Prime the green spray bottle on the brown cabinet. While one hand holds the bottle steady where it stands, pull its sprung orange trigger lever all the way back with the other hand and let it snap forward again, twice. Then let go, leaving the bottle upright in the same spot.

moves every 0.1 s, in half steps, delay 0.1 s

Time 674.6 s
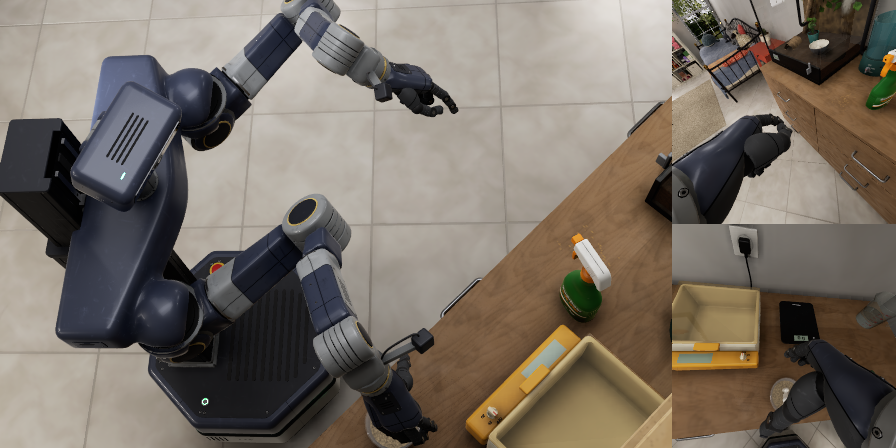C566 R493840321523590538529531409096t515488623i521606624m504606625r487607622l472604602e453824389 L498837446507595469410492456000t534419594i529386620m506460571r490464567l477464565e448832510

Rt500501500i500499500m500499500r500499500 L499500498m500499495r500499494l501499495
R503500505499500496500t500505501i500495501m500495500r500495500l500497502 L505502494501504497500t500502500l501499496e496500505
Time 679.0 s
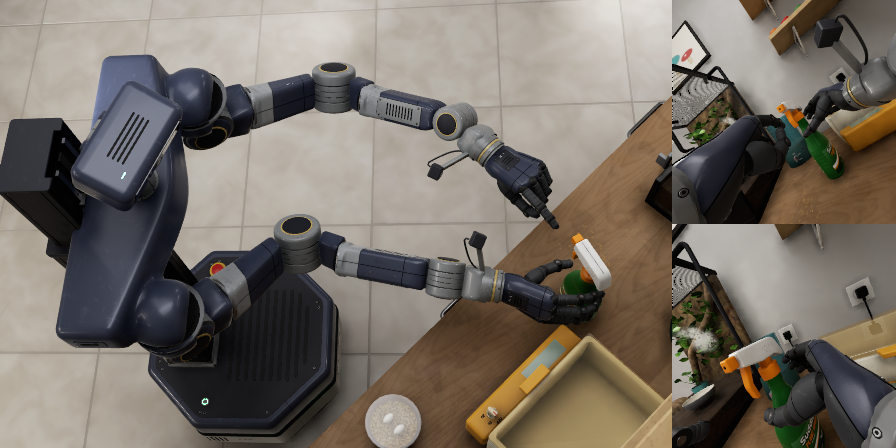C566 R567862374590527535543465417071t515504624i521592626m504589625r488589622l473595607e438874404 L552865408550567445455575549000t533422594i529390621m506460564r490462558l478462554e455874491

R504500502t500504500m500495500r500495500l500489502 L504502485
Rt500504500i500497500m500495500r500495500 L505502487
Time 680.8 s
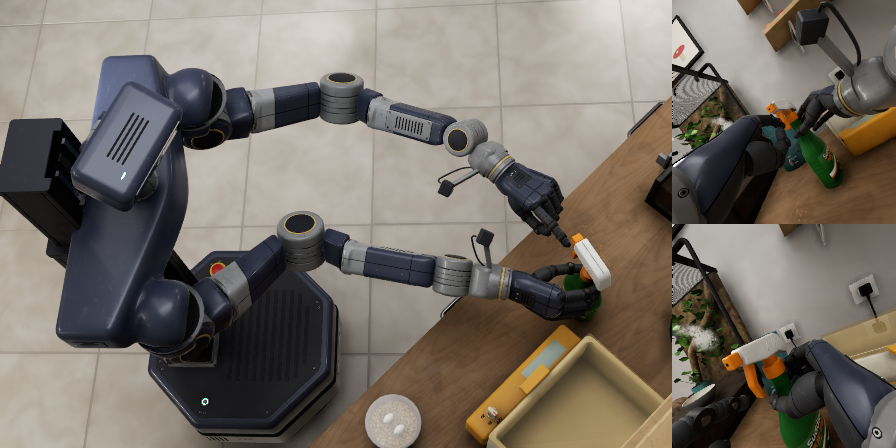C566 R569863375590527535543464417029t516524625i521571626m504564626r488565622l472562609e439871404 L556867400550567445454574549000t533422594i529390621m506460564r490462558l478462554e459873484

R497500499t499502500i500498500
R498500501t500510498i500496499m500498500r500498499l500504500
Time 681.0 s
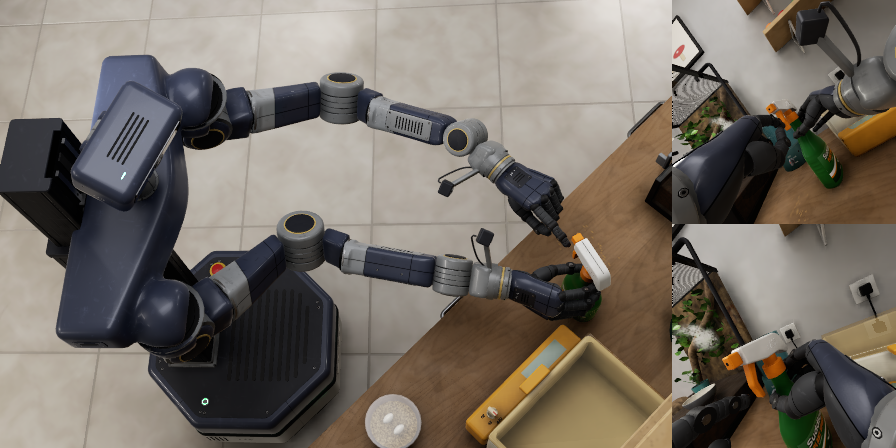C566 R569863376590527535543464417029t516524625i521569626m504566625r488566622l472559609e439871404 L556867400550567445454574549000t533422594i529390621m506460564r490462558l478462554e459873484

Rt501517496i500493498m500496499r500497499
Rt501519494i500490497m500495498
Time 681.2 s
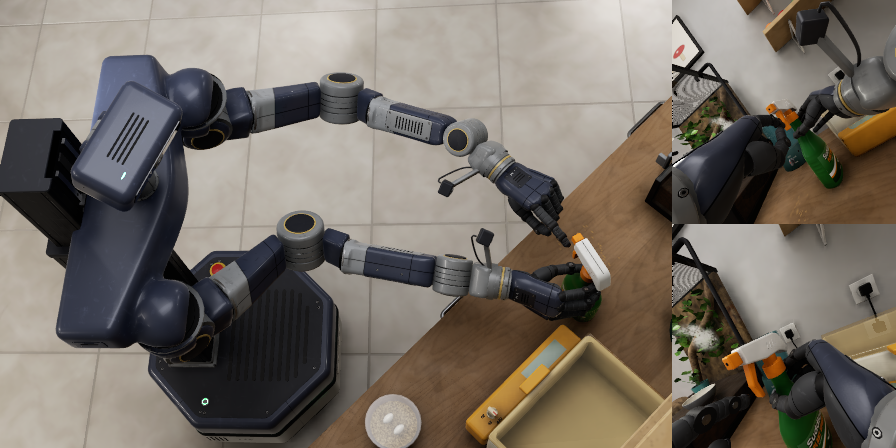C566 R569863376590527535543465417027t516525625i521569626m504566625r488566622l472558609e439871404 L556867400550567445454574549000t533422594i529390621m506460564r490462558l478462554e459873484

R497500499t500517495i500490497m500494498
Rt498515496i500489497m500494498r500497499l500499500
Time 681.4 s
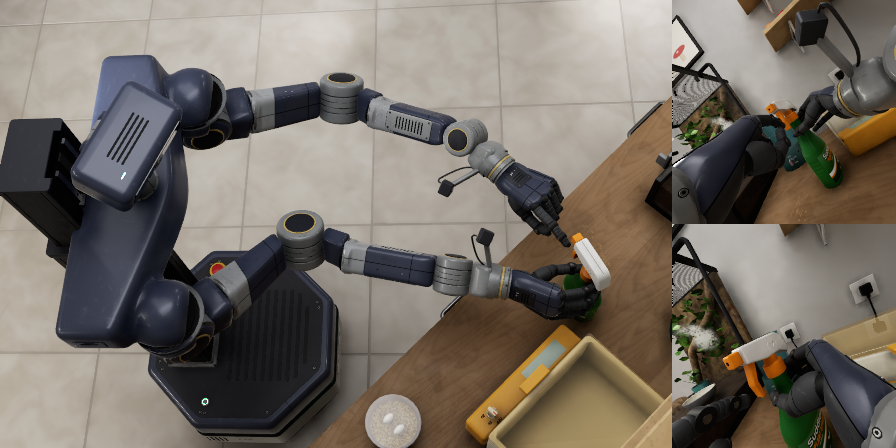C566 R570863376590527535543465417022t518529624i521568625m504565625r487566622l472563609e439871404 L556867400550567445454574549000t533422594i529390621m506460564r490462558l478462554e459873484

Rr500496499l500499500 L502498496502502499500
L508498487501504497500
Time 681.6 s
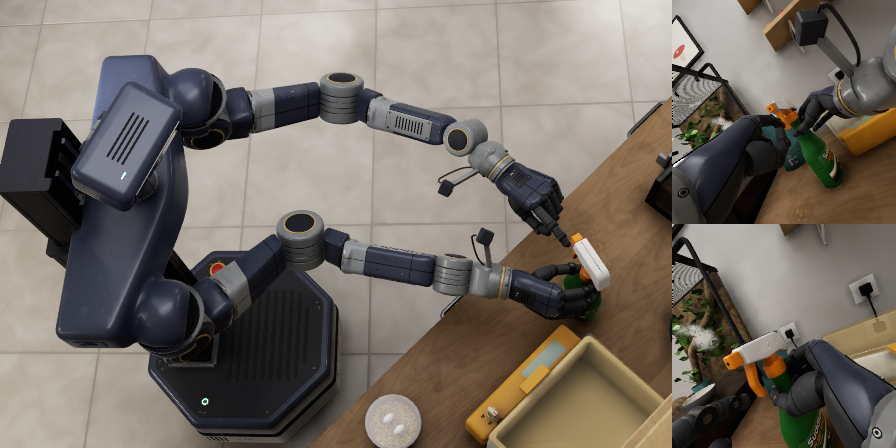C566 R570863376590527535543465417022t518529624i521567625m504565625r487566622l472563609e439871404 L556867400550567445454574549000t533422594i529390621m506460564r490462558l478462554e459873484

L511496478
L511498473
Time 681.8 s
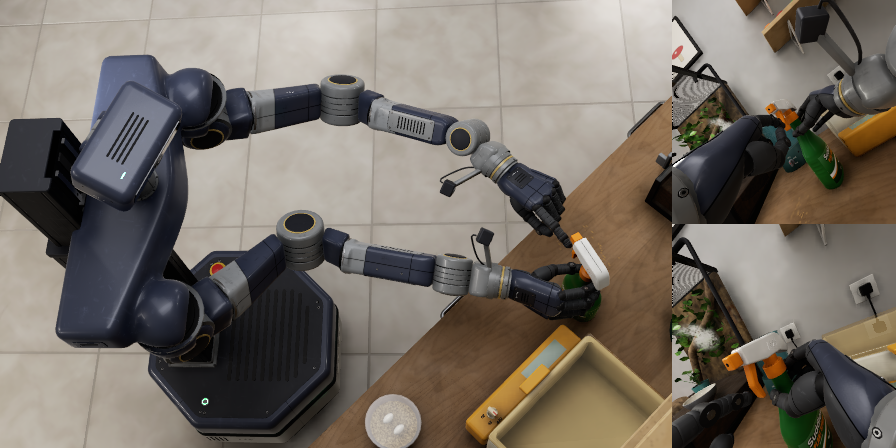C566 R569863376590527535543465417022t518529624i521567625m504564625r487565621l472562609e439871404 L557867399549567445456574550000t533422594i529390621m506460564r490462558l478462554e459873482

L511496470i499500500
L515498465i499499500
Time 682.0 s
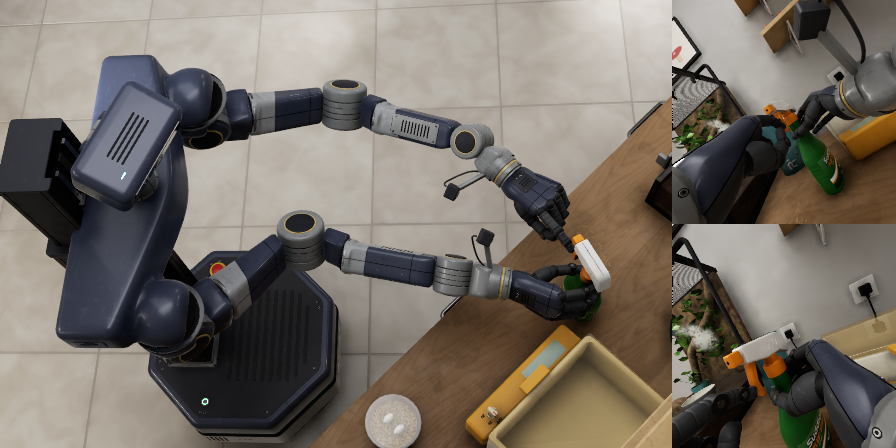C566 R570863375590527535543465417022t518529624i521568625m504565625r487565622l472562609e440871404 L559866396549567444456575550000t533422594i529394622m506460564r490462558l478462554e461872477

Rt496514496m500493498 L514498464
L509498467i500494499
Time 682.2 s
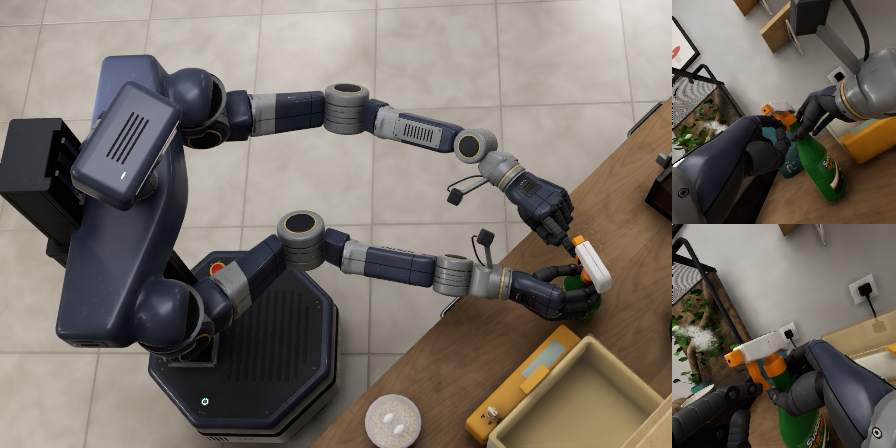C566 R570863375590527535543465417022t518530624i521569625m504565625r487566622l472562609e440871404 L561866394550566444456575550000t533422594i528397623m506460564r490462558l478462554e462872475

L505496475
Rt494512496i500488497m501492497r501496499 Li502488497
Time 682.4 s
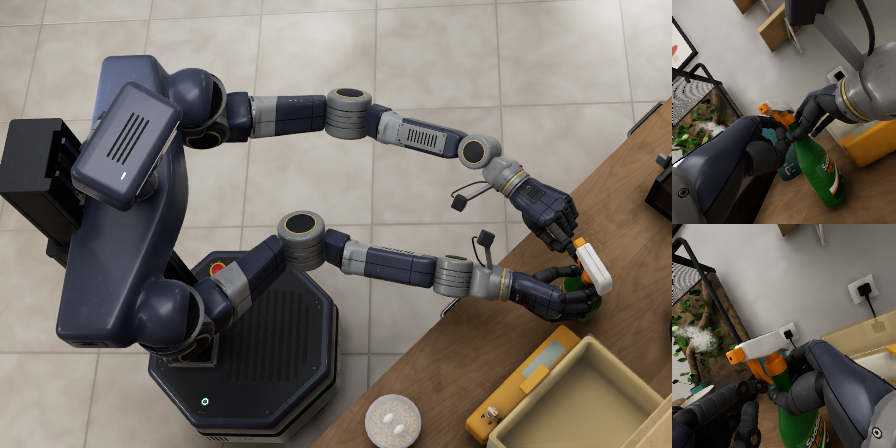C566 R570863374590527535543465417022t518531624i521570626m504565626r487566622l472562609e440871403 L562866391549566444456575550000t533422594i527401624m506460564r490462558l478462554e463871473

Li503484496
Li503482495
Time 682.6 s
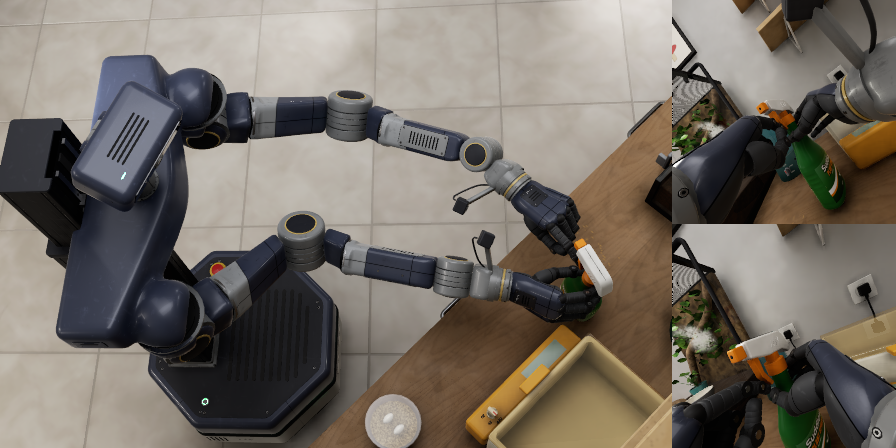C566 R570863374590527535543465417022t519531624i520570626m504566626r487566622l472562609e440871403 L562867390550567444456575550000t533422594i526404625m506460564r490462558l478462554e463871472

Li503480493
Rt492510497 L491492501i504478492e503492508
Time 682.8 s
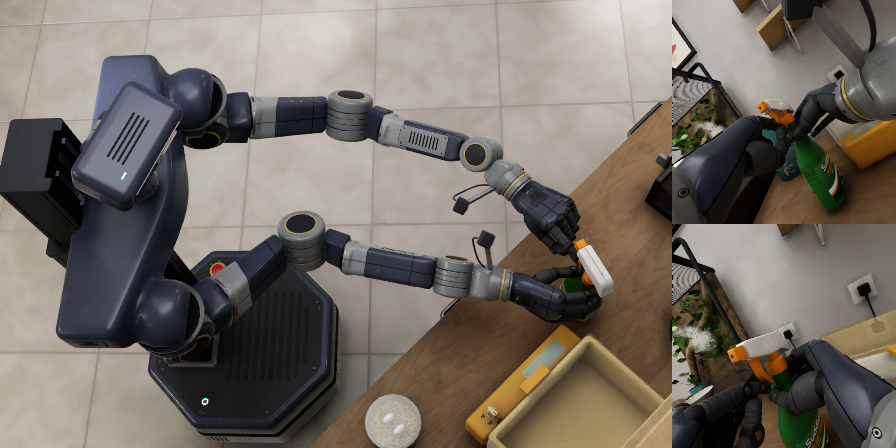C566 R570863374590527535543465417022t519532624i520571626m504566626r488566622l472562609e440871403 L562867390550567444456575550000t533422594i527402625m506460564r490462558l478462554e463871472

L482492523i504478491e494500531
Ri500485497 L471490539i504478491e486508544
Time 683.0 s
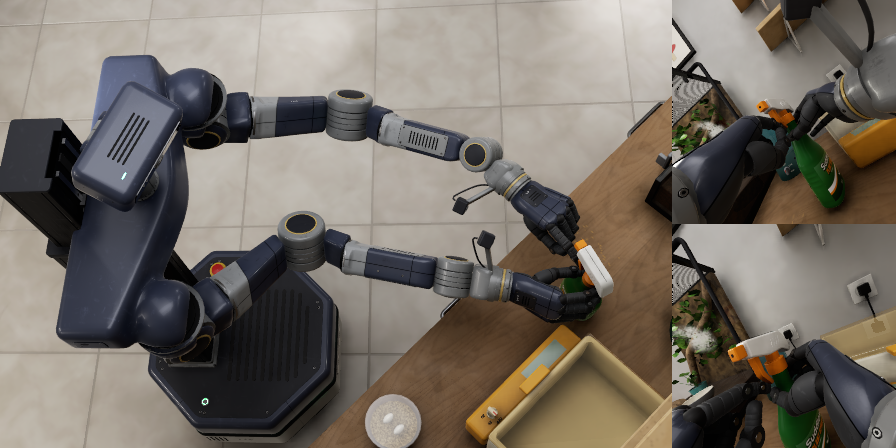C566 R570863374590527535543465417022t519531624i520570626m504566626r488566622l472562609e440871403 L562867391549567445456574550000t533422594i527400625m506460564r490462558l478462554e463871473

L467488544i504479491e483510546
R496502508499500498500t491511496 L474490533i503479490
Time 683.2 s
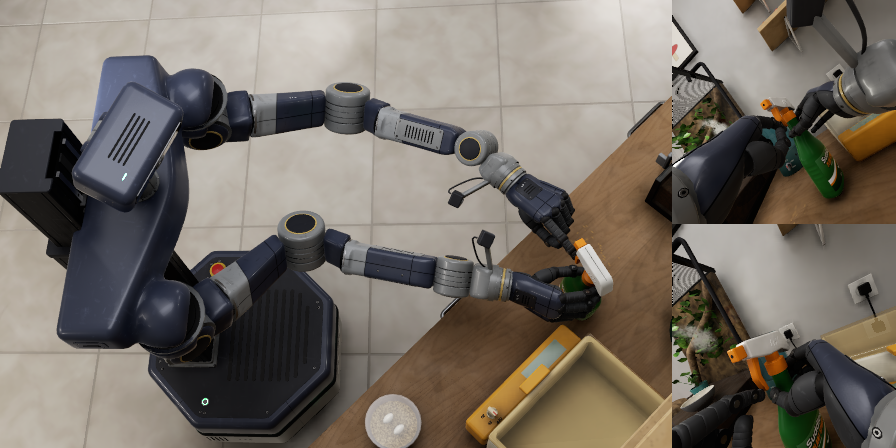C566 R570862375590527535543465417022t519531624i520570626m504565625r488566622l472562609e439871404 L560868395549567445456574551000t533422594i528396623m506460564r490462558l478462554e461872478

Rt491514495i501489497 L486498515i501493496
Rt493516495i500492498m500495498 L499500498i499506503
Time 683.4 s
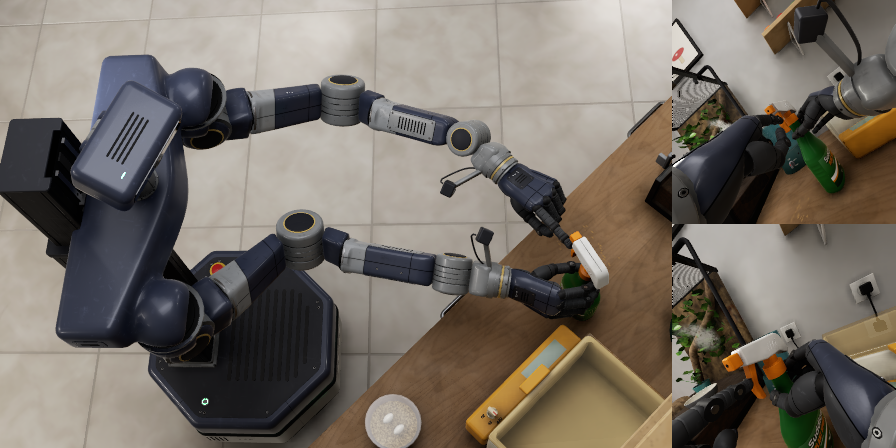C566 R569862376590527535543465417022t517528624i520566625m504563625r488565621l472562609e439870404 L557866400550567444456575550000t533422594i531378616m506460564r490462558l478462554e459873483

L505500487i498510505
L508498477i498511505
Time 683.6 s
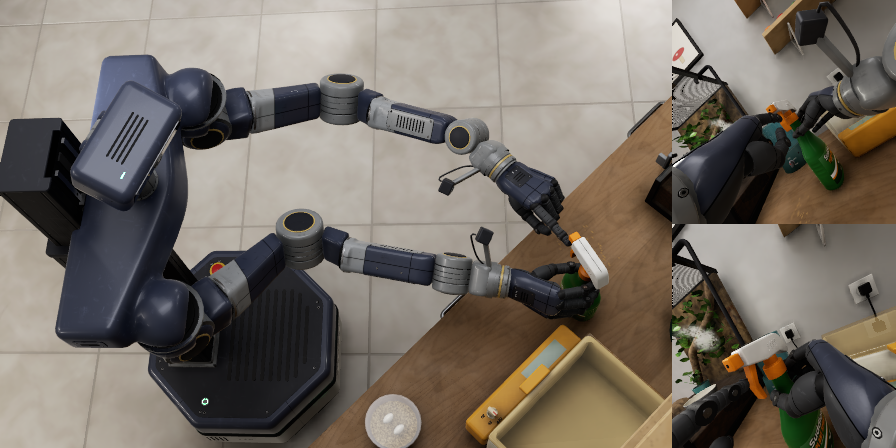C566 R569862376590527535543465417022t517528624i521566625m504563625r488565621l472562609e439870404 L557866399549567444456574550000t533422594i531380617m506460564r490462558l478462554e459873482

L511496473i499508503
L513500469i499505502
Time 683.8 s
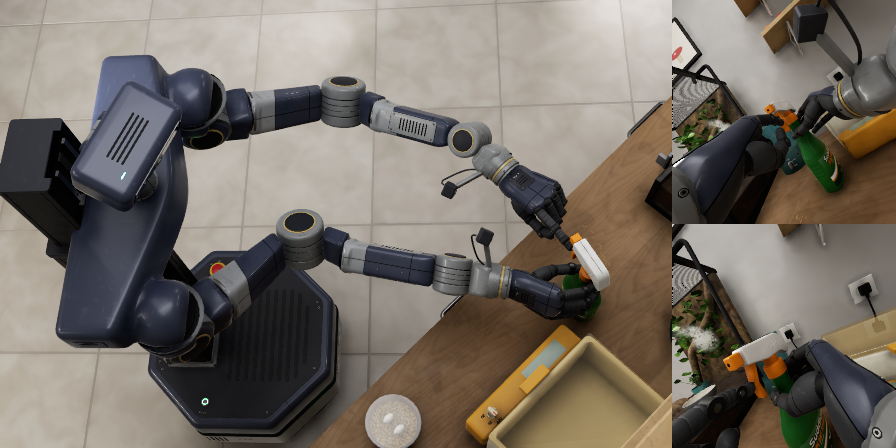C566 R570862375590527535543465417022t517529624i520567626m504564625r488565622l472562609e439870404 L558866398550567444456575550000t533422594i530385619m506460564r490462558l478462554e460872481

Rt493513496i501489497m501493497 L515504463i499503502
L514506461i498503502
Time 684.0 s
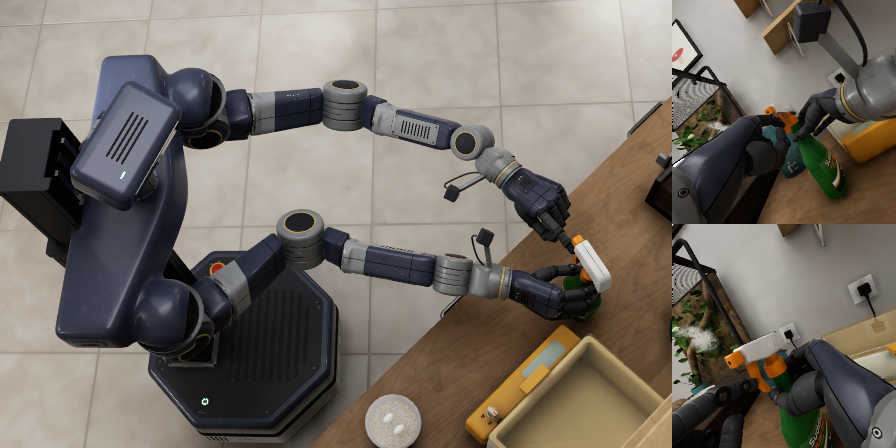C566 R570862375590527534542465416022t517531624i520569626m504566625r488566622l472562609e440870404 L560865395550565443457576549000t533422594i530389621m506460564r490462558l478462554e461872476

L512508465
L508502473i500498500
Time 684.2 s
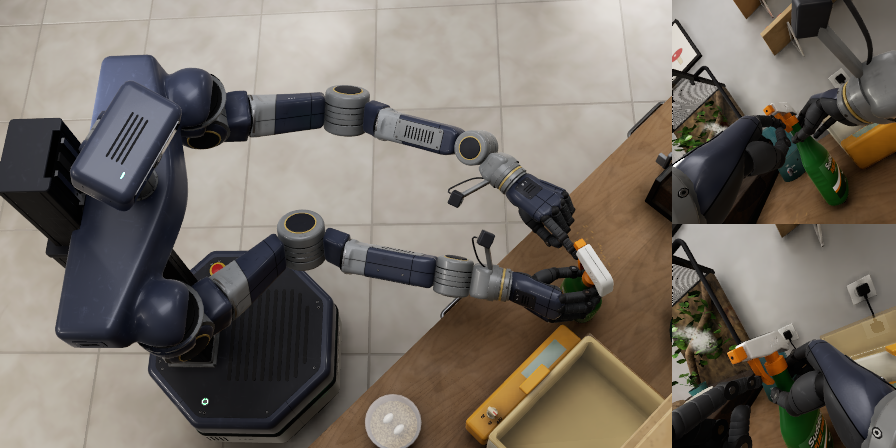C566 R570863374590527534542465416022t518531624i521570626m504566625r488567622l472562609e440870404 L561866392550566443457575549000t533422594i527399624m506460564r490462558l478462554e462871473

L503496483i502490497
Li502485495
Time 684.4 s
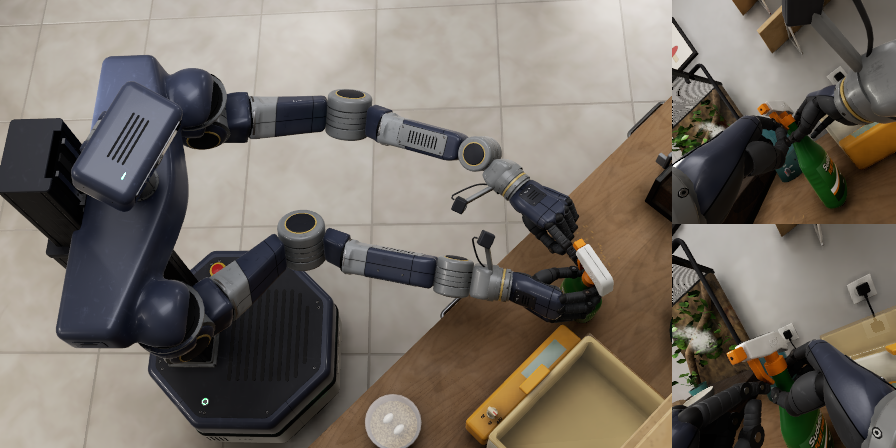C566 R570863374590527534542465416022t517531624i521570626m504566625r488567622l472562609e440870404 L562867390550566444456575550000t533422594i526404626m506460564r490462558l478462554e463871472

Li503482494
Li503481494
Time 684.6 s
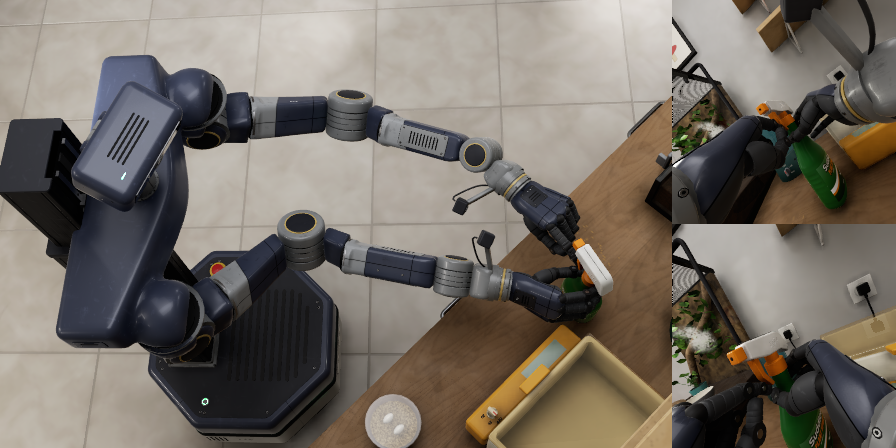C566 R570863374590527534542465416022t517531624i521570626m504566625r488567622l472562609e440870404 L562867390550566444456575550000t533422594i526405625m506460564r490462558l478462554e463871472

L488490508i503478493
L473488538i503477492
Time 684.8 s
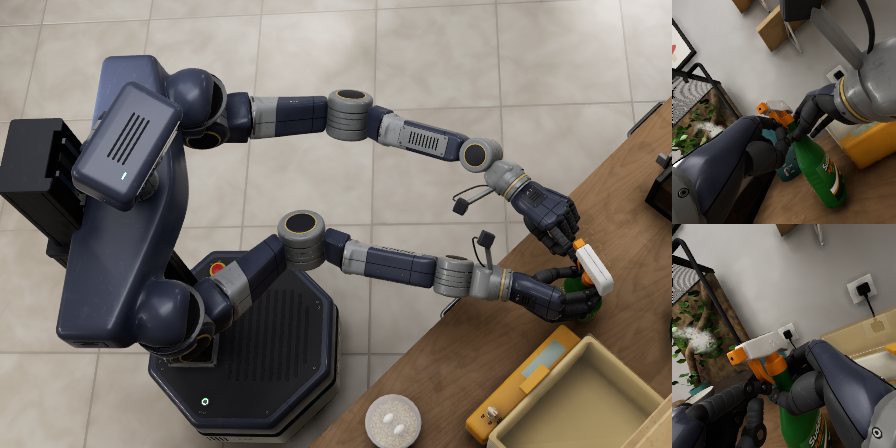C566 R570863374590527534542465416022t517531624i521570626m504566625r488567622l472562609e439870404 L562867390550567444456574550000t533422594i527404625m506460564r490462558l478462554e462871473

L463484562i503477492e478508566
L458486570i503480492e475510569
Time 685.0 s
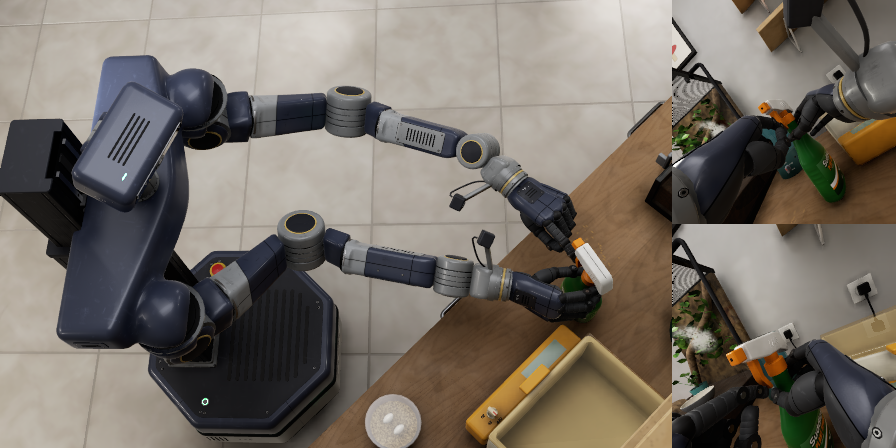C566 R570863375590527535543465416022t517531624i521569626m504566625r488567622l472562609e439870404 L560867394550567445456574551000t533422594i527399624m506460564r490462558l478462554e461872477

L465494558i502491496e475512551
L477498540i500506503e481510532
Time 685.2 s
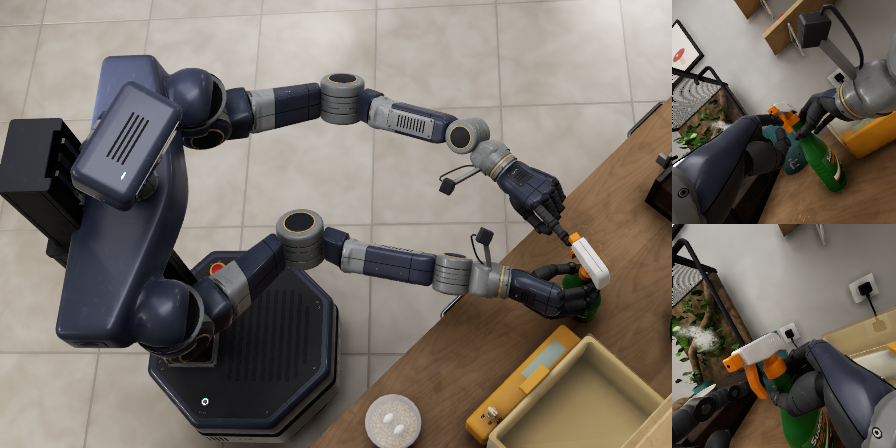C566 R569862376590527535543465417021t516529624i521566625m504564625r488566622l472562609e439870404 L556865402550566444456575550000t533422594i530382618m506460564r490462558l478462554e458873485

L486498522i499510504
R499504496 L494500509
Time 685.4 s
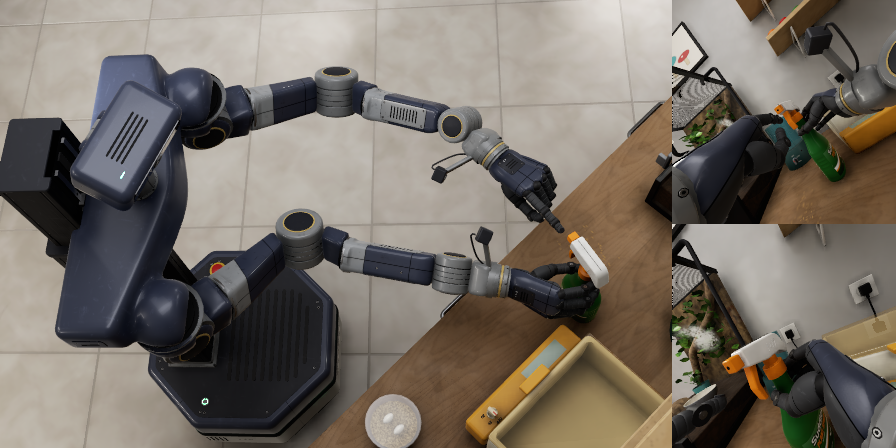C566 R569862376590527535543465417021t516529624i521566625m505564625r488566622l472562609e439870404 L553865407550567444456575550000t533422594i530381617m506460564r490462558l478462554e456874489

Li499504502
hold
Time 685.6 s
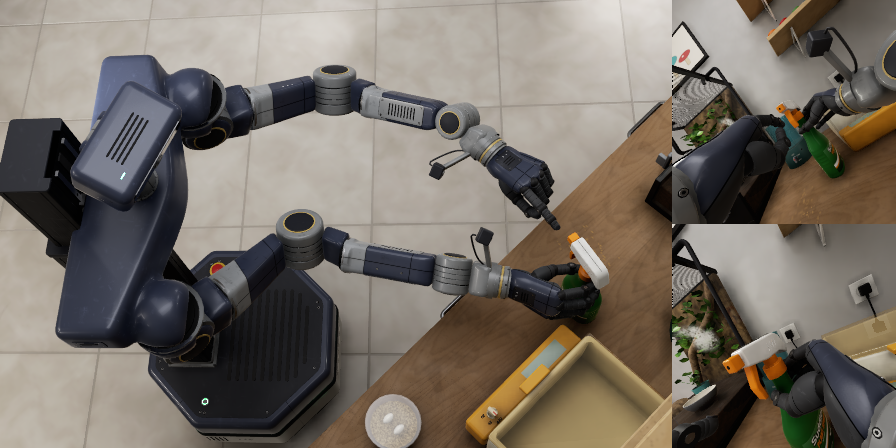C566 R569862376590527535543465417021t516529624i521566625m505564625r488566622l472562609e439870404 L553865408550567444456574550000t533422594i529389620m506460564r490462558l478462554e455874490

hold
Rt497507498i500496499m500497499r500498499 L491492511i500501500
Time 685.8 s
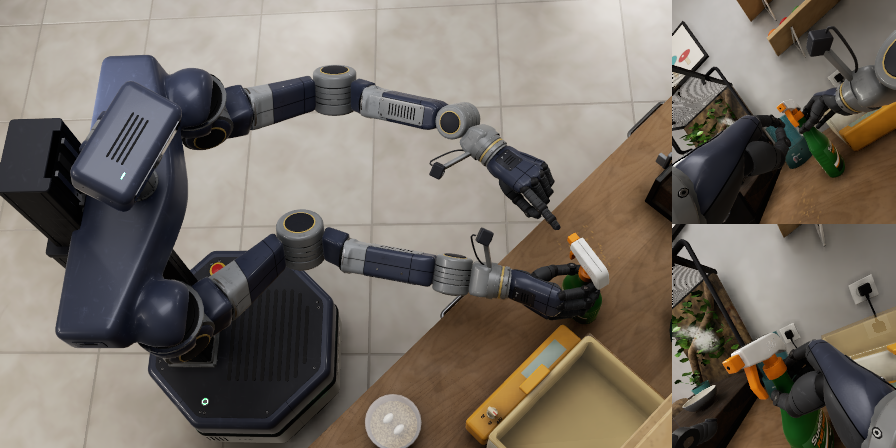C566 R569862376590527535543465417021t516529624i522566625m505564625r488566622l472562609e439870404 L553865408550567444456574550000t533422594i529389621m506460564r490462558l478462554e455874490

Rt501500500i500501500m500499500r500499500 L482488527
Rt500498500i500502500m500502500r500501500l500502500 L477484540
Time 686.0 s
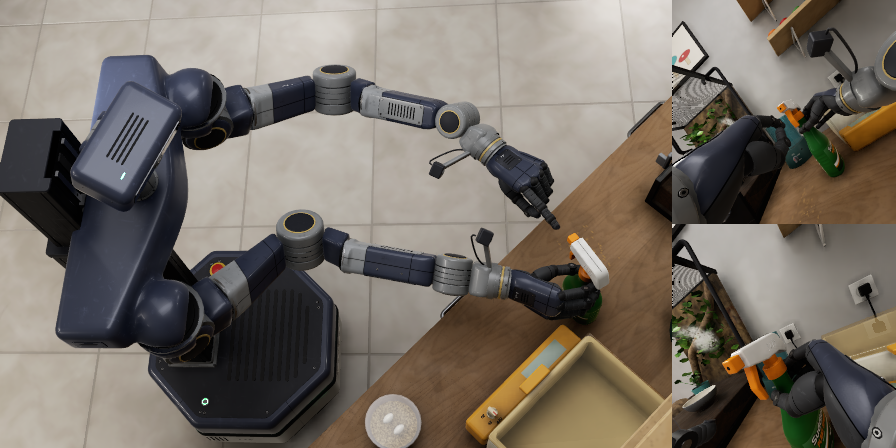C566 R569862376590527535543465417022t516529624i522566625m505564625r488566622l472562609e439870404 L552864409550567444456574550000t533422594i529390622m506460564r490462558l478462554e455874491

Rt499497500i500503500m500503500r500503500l500503500 L474482547
Rt499496500i500503500m500504500r500504500l500505500 L474480547
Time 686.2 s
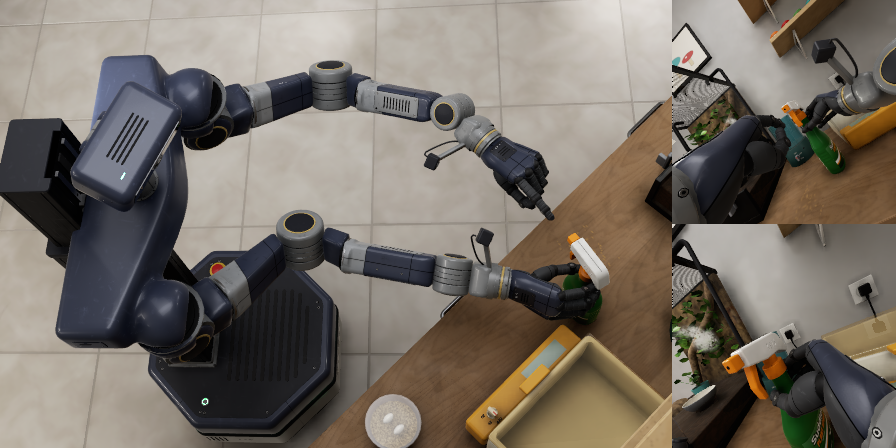C566 R569862376590527535543465417024t517528624i522568626m505565625r488567622l472562609e439871404 L550863413550567445456574550000t533422594i529390621m506460564r490462558l478462554e453875494

R494500499t499492500i500507500m500508500r500506500l500510500 L476482543e480496531
R483494493t499485500i499516500m500517500r500511500l499517501 L479484536
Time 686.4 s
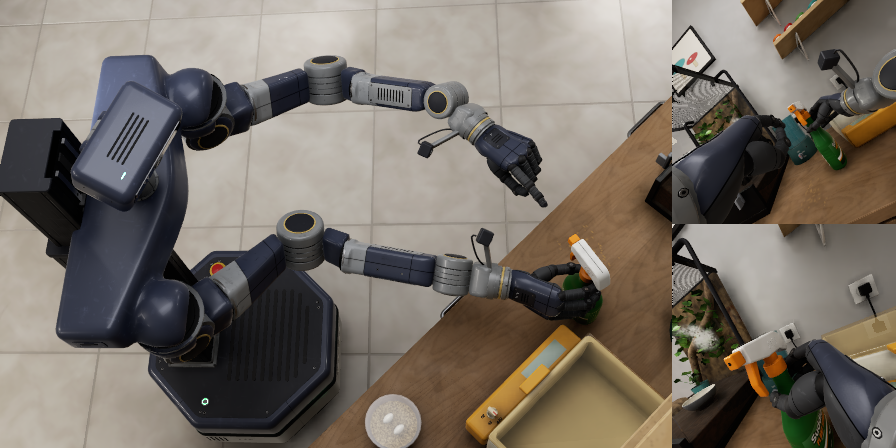C566 R570863376590527535543465417029t516526624i522570626m505568625r488570622l472565609e439871404 L547861419550567445456574550000t533422594i529390621m506460564r490462558l478462554e450875498

R465488485t499478500i499526498m500524499r500519500l499523500 L482486527
R440478476t500474500i499534496m500525500r500523499l499526496 L487490516
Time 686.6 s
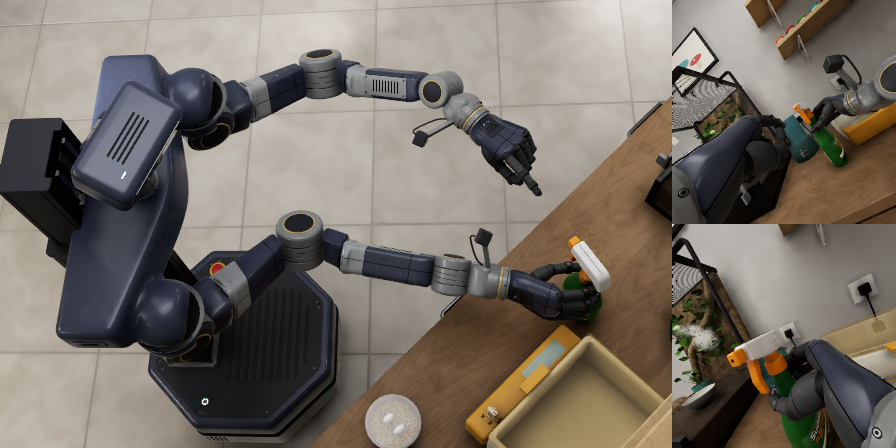C566 R568863375590527535543465417041t516520624i521577626m505575625r488575622l472573610e438872404 L545859423550567445456574550000t533422594i529390621m506460564r490462558l478462554e448875501

R419470471t500477499i499524497m500523500r500522500l500522493 L491494508
R407464472t500484498i500508500r500515499l501514493 L495496503
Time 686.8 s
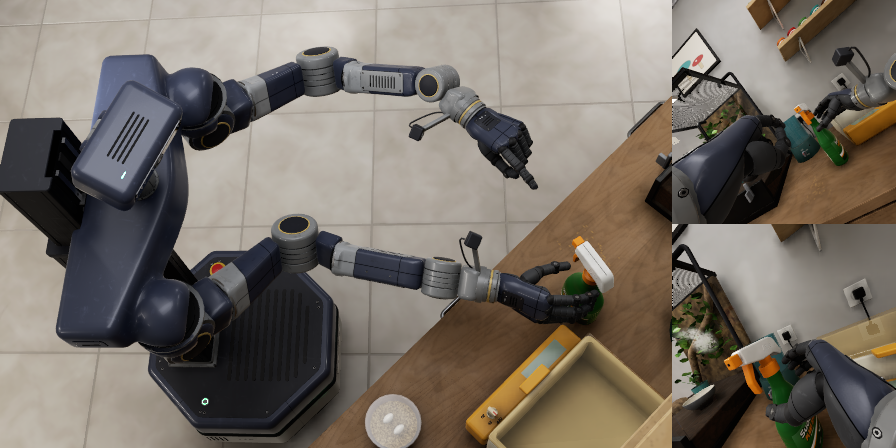C566 R562861373590527535543465417075t515504625i521597625m504592625r488589622l471590609e434877404 L544858426550567444456574550000t533422594i529390621m506460564r490462558l478462554e447875503

R405462476t500492498i501499501r500508500
R423468483i501497501r500506500
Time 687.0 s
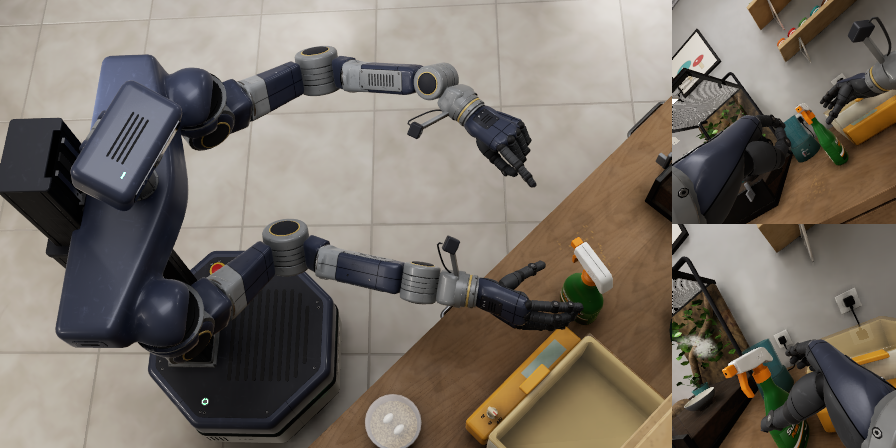C566 R552857370590527535543465417096t515491624i520609623m504604625r488601622l471601604e429882405 L543858426549567444456574550000t533422594i529390621m506460564r490462558l478462554e446875503

R445476491r500504500l501500500
R472486495
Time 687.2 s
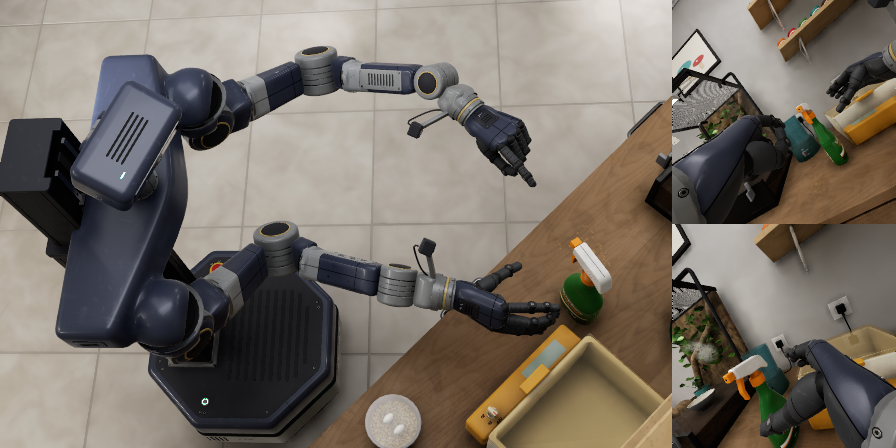C566 R543853369590527535543464417096t515488623i521605624m504606625r488604622l472604602e425885406 L543858426549567444456574550000t533422594i529390621m506460564r490462558l478462554e446875503

R491496497i500503499
hold
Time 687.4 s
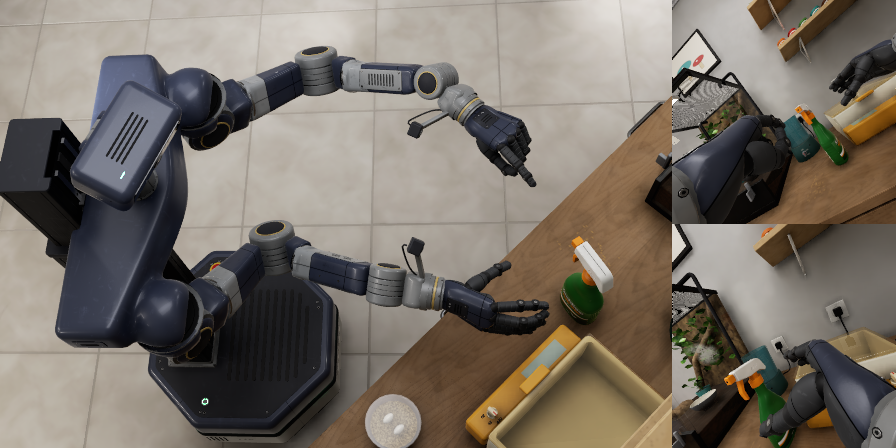C566 R540852368590527535543465417096t515488623i521602625m504606625r488607622l472603603e423886407 L543858426549567444456574550000t533422594i529390621m506460564r490462558l478462554e446875503

Rl500501500
hold
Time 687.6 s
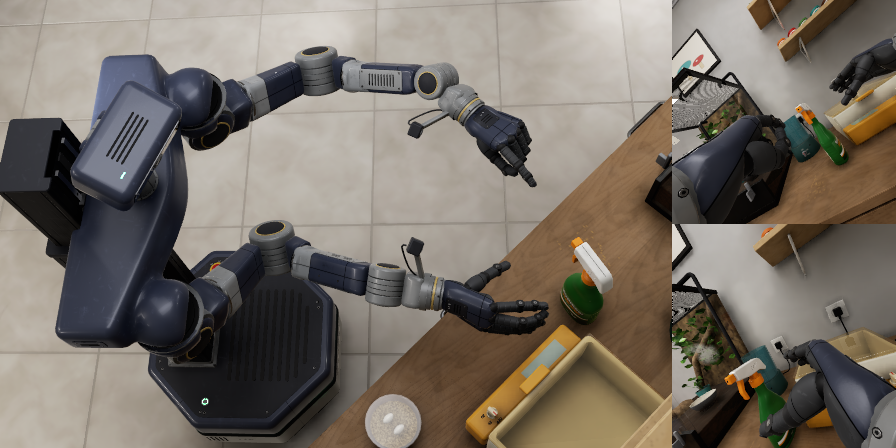C566 R540852368590527535543465417096t515488623i521604625m504606625r488607622l472603603e423886407 L544858426549567444456574550000t533422594i529390621m506460564r490462558l478462554e447875503

hold
L497498499
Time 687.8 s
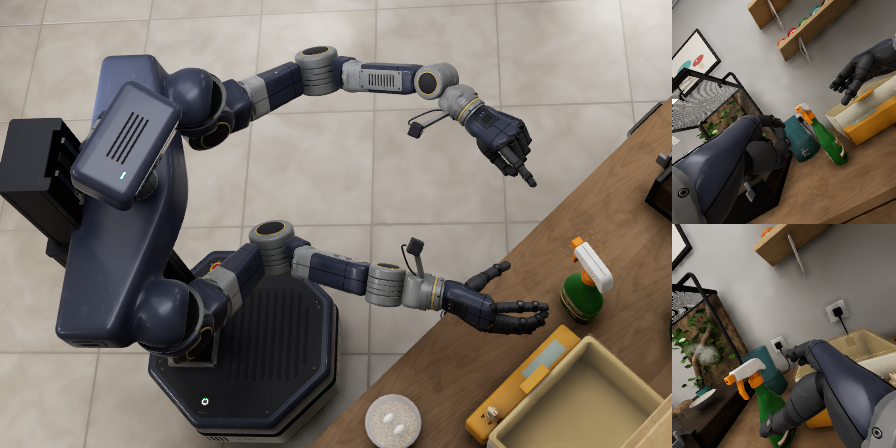C566 R540852368590527535543465417096t515488623i521604625m504606625r488607622l472604603e423886407 L544858426549567444456574550000t533422594i529390621m506460564r490462558l478462554e446875503

R499498496
hold
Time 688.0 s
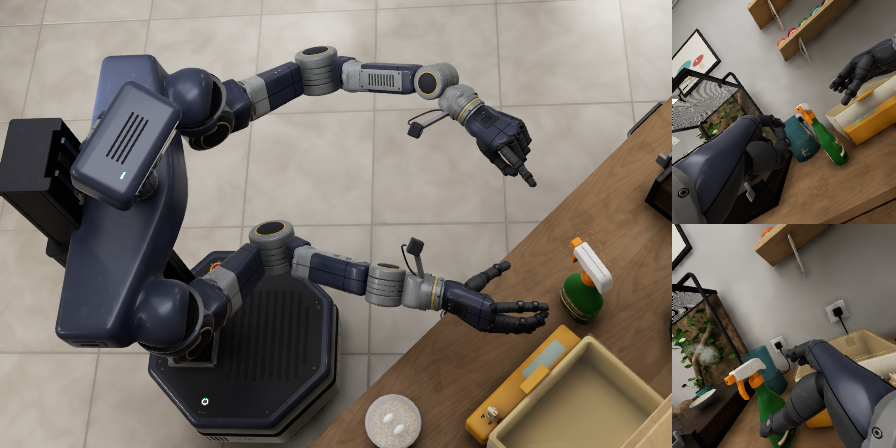C566 R540852368590527535543465417096t515488623i521604625m504606625r488607622l472603603e423886407 L543858426549567444456574550000t533422594i529390621m506460564r490462558l478462554e446875503

hold
hold
